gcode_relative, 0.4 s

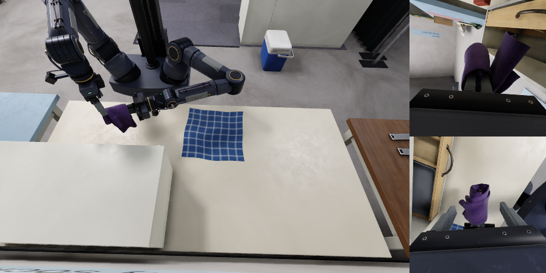R 485 -61 273, 0 -1 -100, -90 -44 1, 90. L 470 -30 199, 37 -93 0, 92 37 -9, 6. Base. Camera 955 331 824, -52 1 -85, -2 100 2

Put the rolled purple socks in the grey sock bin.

T1 G91 G1 X-0.2 Y-0.9 Z0.0
T2 G91 G1 X-0.2 Y-0.8 Z0.1 A0.0 B0.0 C0.0 S1.1
M100 (base) 0.1 -65.1 0.0
